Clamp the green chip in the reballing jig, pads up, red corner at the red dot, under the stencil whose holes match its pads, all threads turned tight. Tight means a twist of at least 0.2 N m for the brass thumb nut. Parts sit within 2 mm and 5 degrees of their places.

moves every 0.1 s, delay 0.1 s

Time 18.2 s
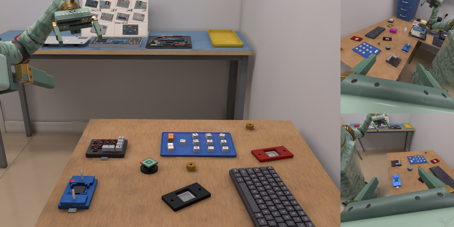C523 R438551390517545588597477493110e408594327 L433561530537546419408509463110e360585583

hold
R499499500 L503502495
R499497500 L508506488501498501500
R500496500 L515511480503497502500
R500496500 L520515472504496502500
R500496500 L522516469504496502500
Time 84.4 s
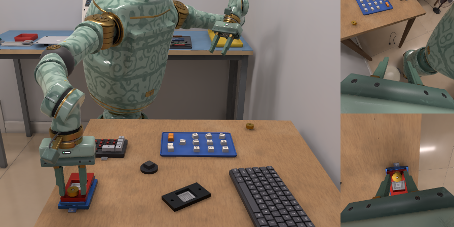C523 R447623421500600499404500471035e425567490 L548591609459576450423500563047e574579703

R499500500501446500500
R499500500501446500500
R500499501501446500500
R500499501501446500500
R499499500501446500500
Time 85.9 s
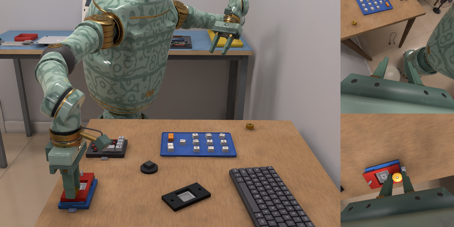C523 R447623421501600501472501404024e425567490 L548591609459576450423500563047e574579703

R499500500499555500500
R499499500499555500500
R500499500498555500500
R499499500498554500500
R499499500499554500500
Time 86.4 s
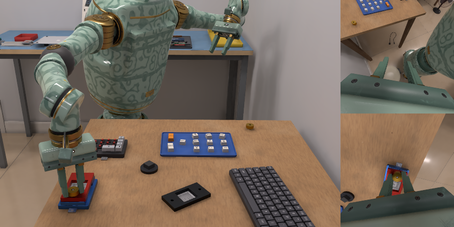C523 R447623421501600499403501475024e424568491 L548591609459576450423500563047e574579703

R499499500499555499500
R499499500498555499500
R499499500499554499500
R499499500499554499500
R499499499499555500500
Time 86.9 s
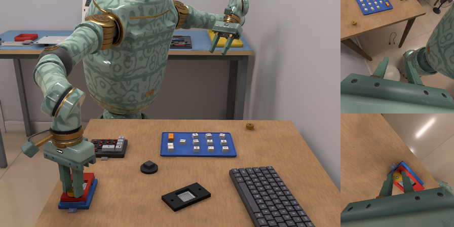C523 R447623421501600498428502570024e424569491 L548591609459576450423500563047e574579703

R499499499498555500500
R499499500498554500500
R499499500498554500500
R499499500498552499500
R499499500498547500500
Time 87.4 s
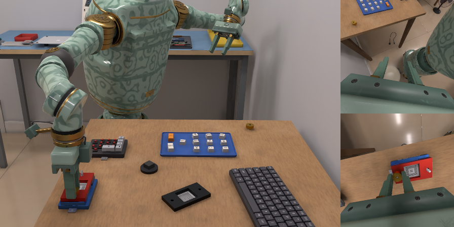C523 R447623421499600499522501598024e425570491 L548591609459576450423500563047e574579703

R498499500498540500500
R498499500499533500500
R499499500499524500500
R499499500499516500500
R499499499499509500500
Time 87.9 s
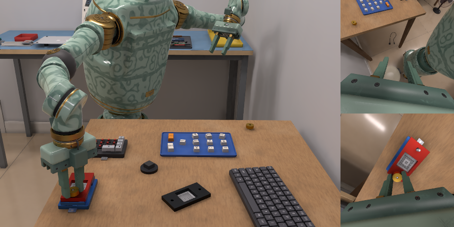C523 R447623421498600499573502568025e425570491 L548591609459576450423500563047e574579703

hold
R499499499
hold
R499500500500500500500
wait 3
R500500500500500500519
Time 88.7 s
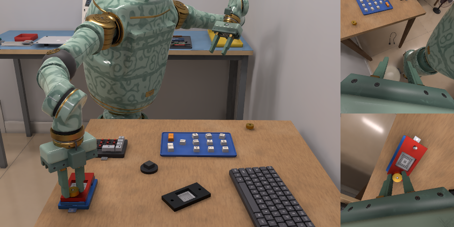C523 R447623421499600500577501564025e426570490 L548591609459576450423500563047e574579703

R500499500
R500499500499500501500
hold
R500498500
R501491501
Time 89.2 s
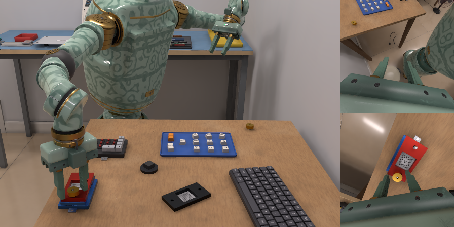C523 R447623421498600499577502564044e425570490 L548591609459576450423500563047e574579703

R503482503
R512477510
R524478520500499500500
R533484527500495500500
R538490532501491499500
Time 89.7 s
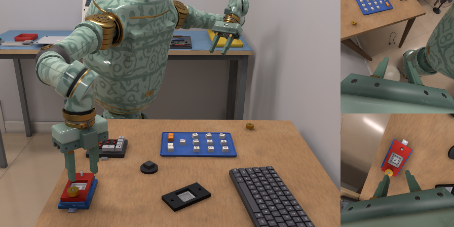C523 R456613429497600498575503566044e421567491 L548591609459576450423500563047e574579703

R541495534501486499500
R542497534501481500500
R542498534502478500500
R542499535502477499500
R542499535501477499500
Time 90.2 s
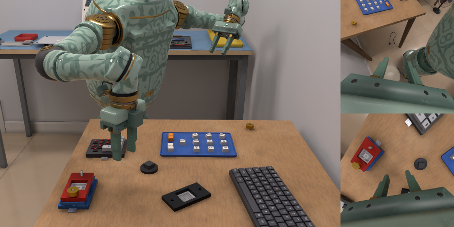C523 R478611447498600499548502588044e422568491 L548591609459576450423500563047e575579703

R542500534501477500500
R541500534501477500500
R541500534501477500500
R541500534501477500500
R541501534501477499503
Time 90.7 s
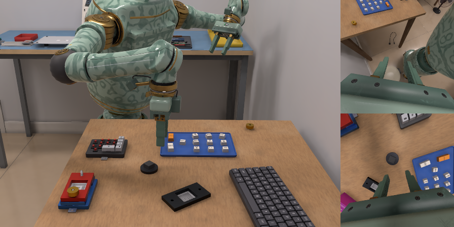C523 R501611466498600498506502600044e435571489 L548591609459576450423500563047e574579703

R541502534501477499500
R541502534501477500500
R541501533501478500500
R540502533501478500500
R540502534501477499500
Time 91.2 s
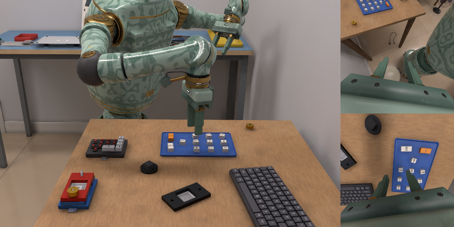C523 R523613484498600499464500593047e453572491 L548591609459576450423500563047e575579703

R541503534501477499500
R541503534500478500500
R540504534500478500500
R540504533500478499500
R540505533501478499500
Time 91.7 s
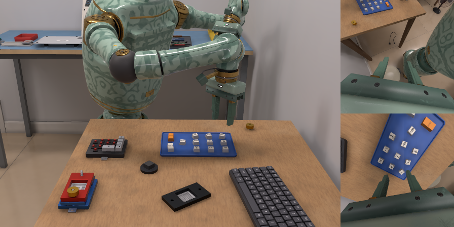C523 R545615502499600499428500570047e475572498 L548591609459576450423500563047e575579703

R540506534501481499500
R539507534500486499500
R536509530500491499500
R531510526500496500500e530498526
R522511519e521499520
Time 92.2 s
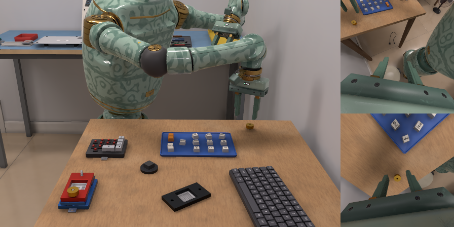C523 R565619519498600500414499551047e494571512 L548591609459577450423500563047e575579703

R514511511
R506508505500500499500
hold
hold
hold
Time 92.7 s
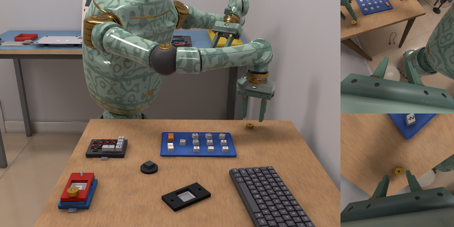C523 R569623523499600499414499550047e498572516 L548591609459576450423501563047e575579703

R498508500
R496516500500500499500
R496518500
R497515500
R498508501
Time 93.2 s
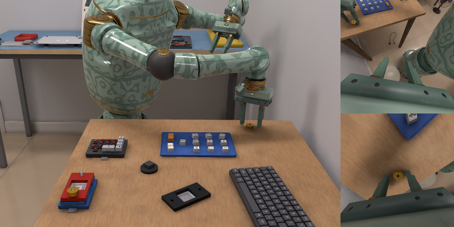C523 R568630522500600499414500550047e496577515 L548591609459576450423500563047e575579703

hold
hold
R500499500501500500470
hold
hold
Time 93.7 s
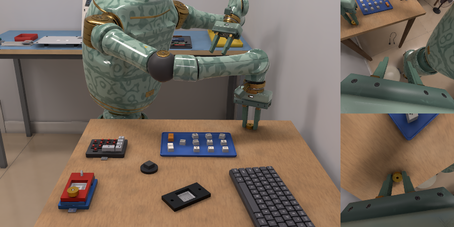C523 R568631522500600500414500551025e496577515 L548591609459576450423500563047e575579703

hold
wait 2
R499490500
R496479498
R487473492
R476472484500498500500
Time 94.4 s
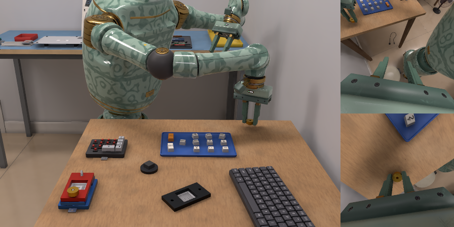C523 R565623521500600500414500550025e494573512 L548591609459576450423500563047e575579703

R466478477500493500500
R459485473500487500500
R456490471500482501500
R456492471500478501500
R455494471500476501500
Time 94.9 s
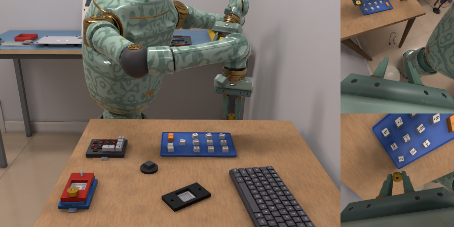C523 R545616507501600499403501526025e473568497 L548591609459576450423500563047e574579703

R455495470500475501500
R455496470500475501500
R455497470500475501500
R456497471500475501500
R456497471500475501500
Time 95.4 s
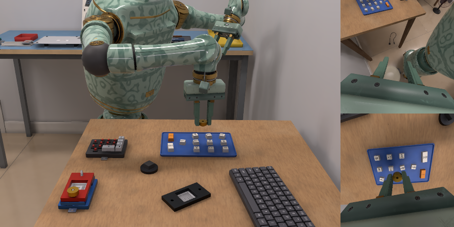C523 R521614490500600499402500480025e449564489 L548591609459576450423500563047e575579703

R456498471500475500500
R455498470500476500500
R455498471500476501500
R456498471500475501500
R456498471500475501500
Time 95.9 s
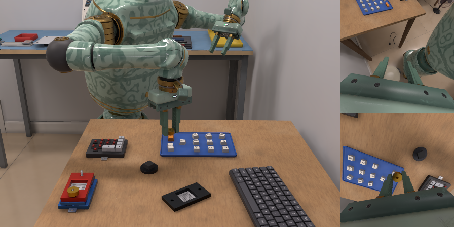C523 R497613474501600500422500438025e426562490 L548591609459576450423500563047e575579703

R456499471500475501500
R456499470500475500500
R456499471500475500500
R455500471500476501500
R456500471499477501500
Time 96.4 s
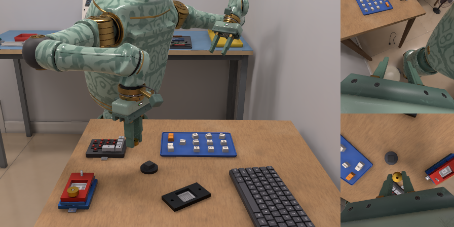C523 R473613458501600500458501409025e410561494 L548591609459576450423500563047e575579703

R456500471499480501500
R457501472500484501500
R461504474500490500500
R466506478500495500500
R477508486
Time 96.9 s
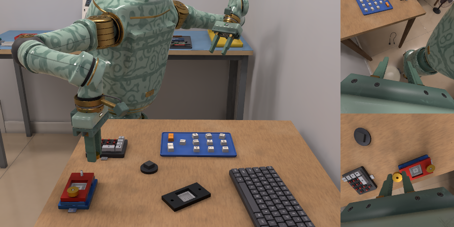C523 R452615443501600500481501402025e404562497 L548591609459576450423500563047e575579703

R488510493
R495507497
hold
hold
hold
hold
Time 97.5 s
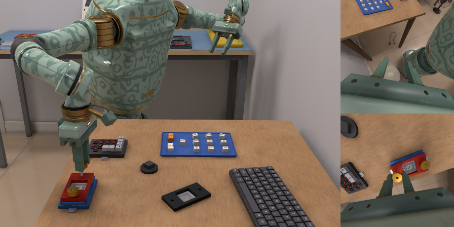C523 R449618441500600500482500402025e403562498 L548591609459576450423500563047e575579703

hold
R501499501
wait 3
R499500501
R498501501499500500500
R497503501
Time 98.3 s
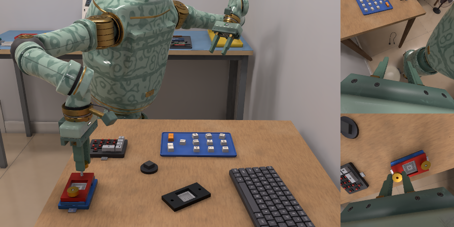C523 R449619442500600500482500402025e403562498 L548591609459576450423500563047e575579703

R497503501
R497503501
R497504501
R498504501
R499505501
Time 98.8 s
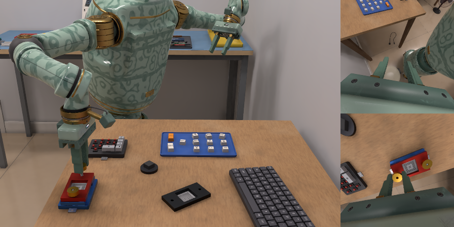C523 R448620442501600499481499402025e402562498 L548591609459576450423501563047e575579703

R500508500
R499500500
hold
hold
hold
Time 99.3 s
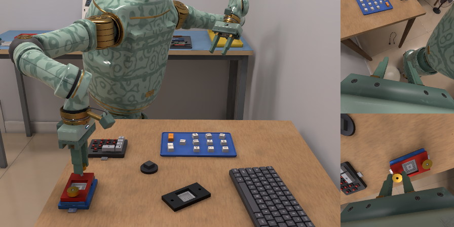C523 R447621442500600499481500402025e402562498 L548591609459576450423500563047e575579702

hold
hold
R500498500
R500497500
hold
R500499500
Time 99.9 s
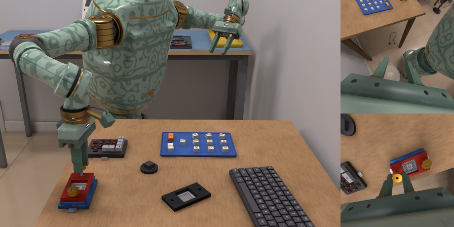C523 R447620442500600499482499402025e402562498 L548591609459576450423500563047e575579703

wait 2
R500500501
R500502501
R499503500
R499503500
R499504500
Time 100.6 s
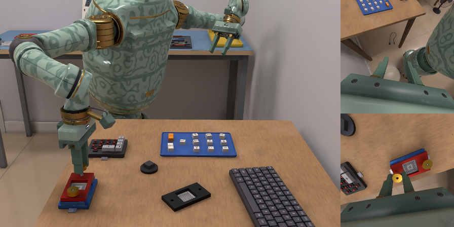C523 R448621442501600499481499402025e402562498 L548591609459576450423501563047e575579703

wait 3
R500503500
hold
hold
R499499499
R499499498
R499499499500500499500
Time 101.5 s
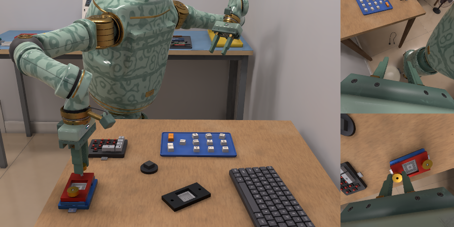C523 R447621441500600499482499402025e402562498 L548591609459576450423500563047e575579703

hold
hold
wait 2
R500500500
R500501500
hold
